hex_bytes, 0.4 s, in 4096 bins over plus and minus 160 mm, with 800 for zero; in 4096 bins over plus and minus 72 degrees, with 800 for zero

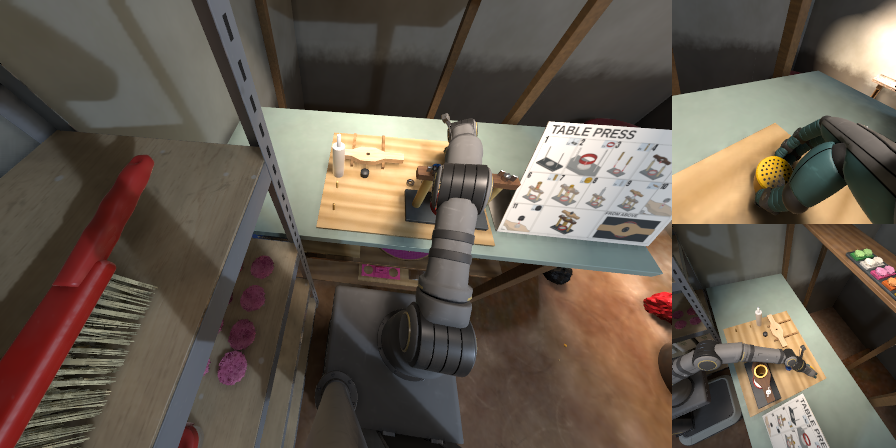R 427 562 653, -11 88 46, 97 0 23, 36, tips 13 12 105, 18 61 106, 4 61 106. Base. Camera 1393, 0 86 51, 100 0 0

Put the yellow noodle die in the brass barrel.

82D7FB7A5800800800C4680C8B77D98027987EB7FF7DD7F2800800800
